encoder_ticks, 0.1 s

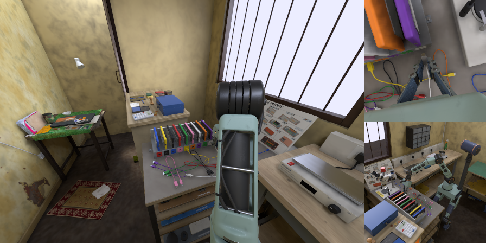R joints 24 30 -15 94 25 45 -52, 538 -298 869, 31 0 -95, -1 -100 0, 15. Torso joints 227. Base. Camera 7 107 1391, 83 -27 -48, -31 -95 0
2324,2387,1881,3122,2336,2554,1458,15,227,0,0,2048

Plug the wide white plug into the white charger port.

2323,2390,1882,3121,2338,2550,1459,7,227,0,0,2048
